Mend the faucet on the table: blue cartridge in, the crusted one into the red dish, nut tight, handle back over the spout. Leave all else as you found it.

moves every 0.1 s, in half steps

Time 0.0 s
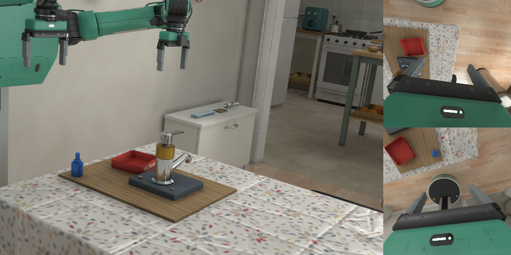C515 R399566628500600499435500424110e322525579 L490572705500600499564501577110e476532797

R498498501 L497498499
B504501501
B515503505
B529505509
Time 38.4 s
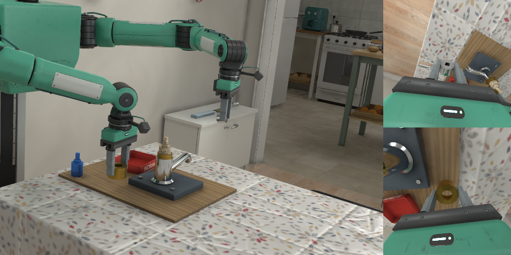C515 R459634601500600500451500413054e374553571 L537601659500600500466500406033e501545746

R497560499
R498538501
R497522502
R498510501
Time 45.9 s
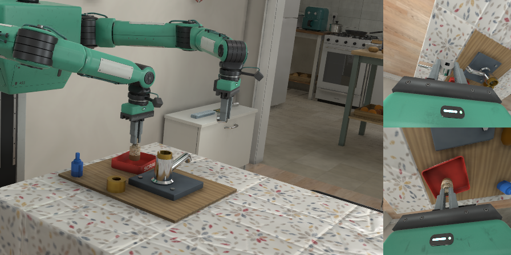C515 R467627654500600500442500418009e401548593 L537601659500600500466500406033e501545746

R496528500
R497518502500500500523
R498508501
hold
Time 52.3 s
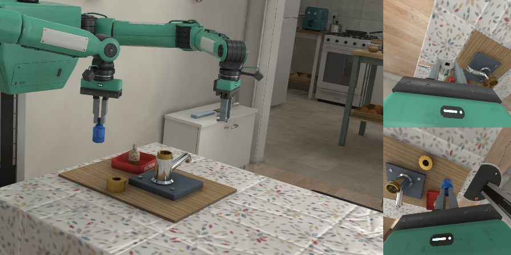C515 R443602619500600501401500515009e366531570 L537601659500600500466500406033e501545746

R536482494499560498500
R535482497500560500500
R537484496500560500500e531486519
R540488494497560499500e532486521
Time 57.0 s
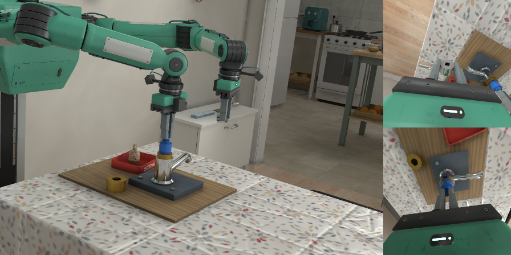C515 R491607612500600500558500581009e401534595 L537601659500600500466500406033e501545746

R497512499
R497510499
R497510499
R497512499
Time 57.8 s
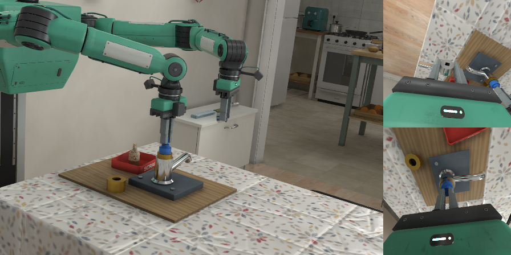C515 R491610612501600500558500581009e401536595 L537601660500600500466500406033e501545746

hold
hold
hold
hold
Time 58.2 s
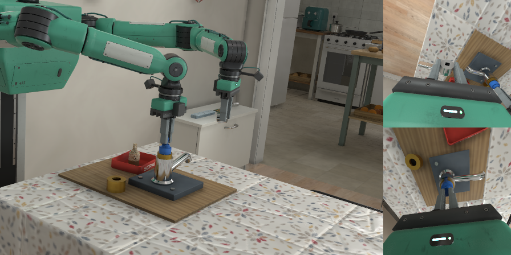C515 R491610612500600500558500581009e401536595 L537601659500600500466500406033e501545746

hold
R497498499500500500521
hold
hold
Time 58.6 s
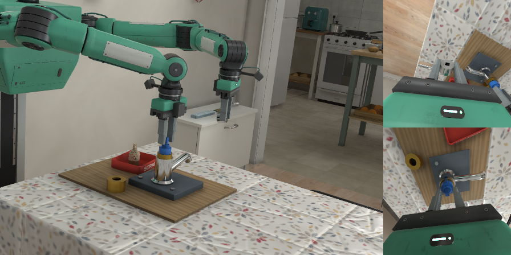C515 R491610612500600500558500581030e401536595 L537601659500600500466500406033e501545746

hold
R497492499
R497478499
R496462500500498500540
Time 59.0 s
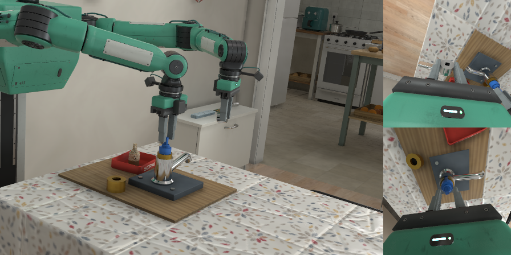C515 R491607612500600500558500582030e401535595 L537601659500600500466500406033e501545746

R490452499500490500540
R485454494500476500540
R477476492500462500525
R472494491500450500500
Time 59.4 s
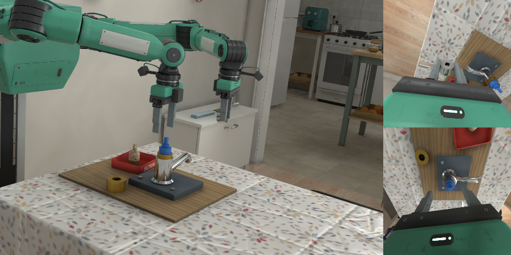C515 R488600611500600500539500592076e398531593 L537601659500600500466500406033e501545746

R469502490500444500500
R467502491500442500500
R466500489500440500500
R467500491500440500500
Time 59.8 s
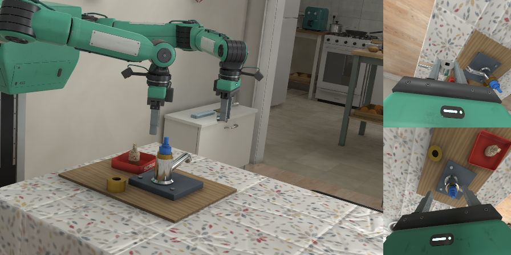C515 R481601609500600499494501600076e393532587 L537601659500600500466500406033e501545746

R467502491500440500500
R466504489501440502500
R466510489501442502500e480510481
R466518489500442500500e480512481
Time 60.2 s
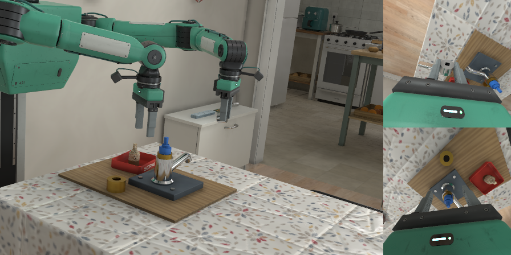C515 R475603606500600499451500587076e387533582 L537601659500600500466500406033e501545746

R466526489502440499500e479520479
R465532490502440499500e479524479
R464532488500440500500
R465532490500442500500
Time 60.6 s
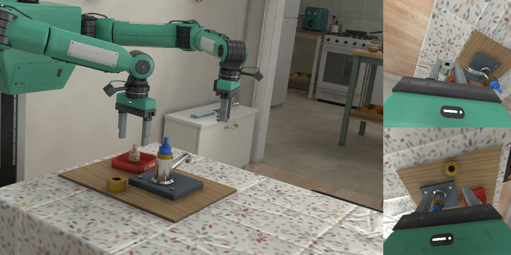C515 R468610604500600500418500557076e381536577 L537601659500600500466500406033e501546746

R466532489500442500500
R466532489500442500500
R467530491500444500500
R470532491501452502500
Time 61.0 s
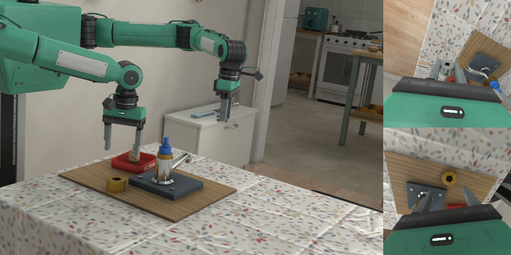C515 R461618601500600500401500517076e375541573 L537601659500600500466500406033e501545746

R478544494500466500500
R487554498500478500500
R493548499
R496534500e509512504
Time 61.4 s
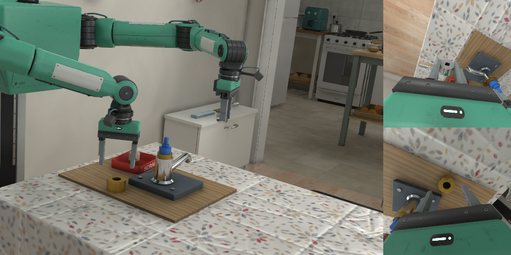C515 R459628600500600500400500503076e374547572 L537601659500600500466500406033e501545746

R498516501e506506503
hold
hold
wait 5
R499498503
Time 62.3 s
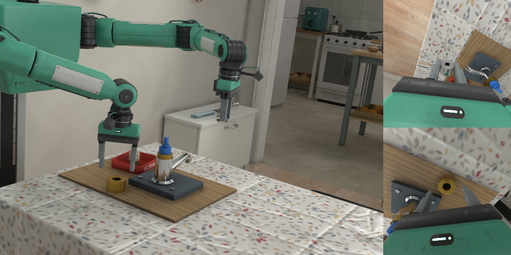C515 R459629601500600500400500504076e375547572 L537601659500600500466500406033e501545746

hold
hold
hold
R498512501
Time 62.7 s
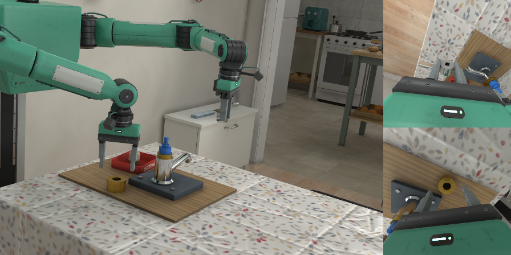C515 R459630601500600500400500504076e375547572 L537601659500600500466500406033e501545746

R498528501
R498542501
R498546501
R499540503
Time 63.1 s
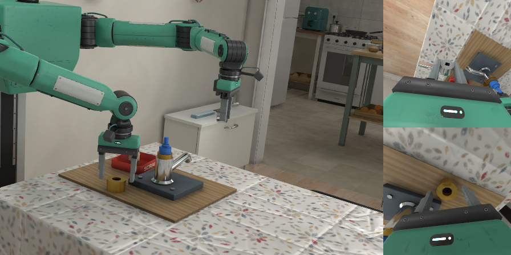C515 R459639601499600500400499504076e376552573 L537601659500600500466500406033e501545746

R499532503499498498500
R498516501
hold
hold
R498498501500500500460
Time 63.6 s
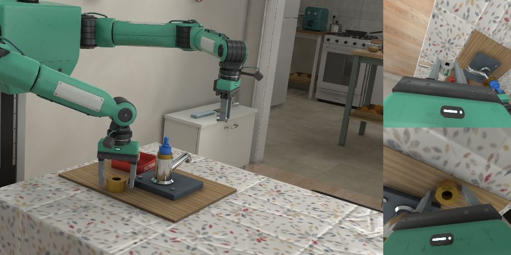C515 R459642601500600500400500503076e377555573 L537601659500600500466500406033e501545746

R498498501500500500460
R498498501500500500460
R498498501500500500460
R498496501500500500490
R498498501500500500490
R498498501500500500490
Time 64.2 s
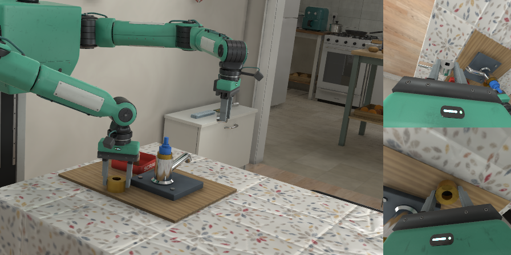C515 R459643601500600500400500503054e377555573 L537601659500600500466500406033e501545746

hold
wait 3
R498480501
R498458501
R498432501
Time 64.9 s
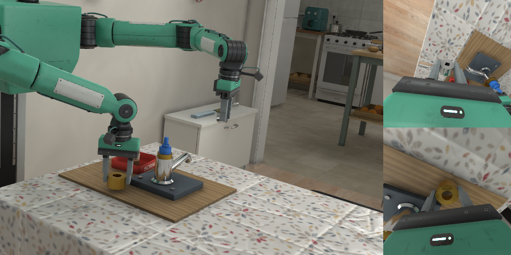C515 R459638601500600500400500503054e376553573 L537601659500600500466500406033e501545746

R501414502500498500500e492456498
R511402503500492500500e506452506
R524400510500484500500e517456514
R541408516500476500500e532462524
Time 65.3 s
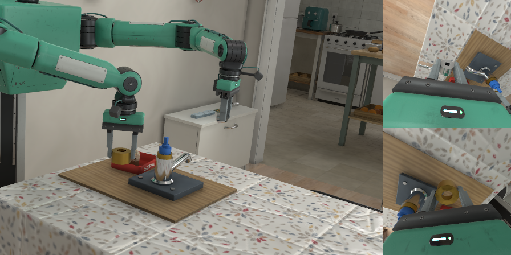C515 R462618602500600500400500496054e376542573 L537601659500600500466500406033e501545746

R555416520500468500500
R564420524500462500500
R569428526500460500500
R572452526500460500500
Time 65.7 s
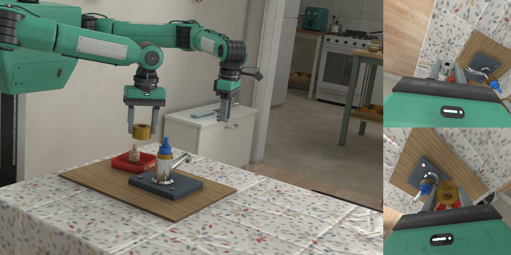C515 R476601607500600500405500469054e387536581 L537601659500600500466500406033e501545746

R572478526499464498500
R561500523499470498500
R546512518499478498500
R525530509499488498500
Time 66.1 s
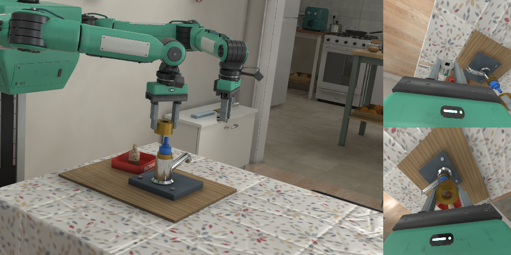C515 R490600612499600500414499448054e399538592 L537601659500600500466500406033e501545746

R506542503
R497540499
R497532499
R498518501
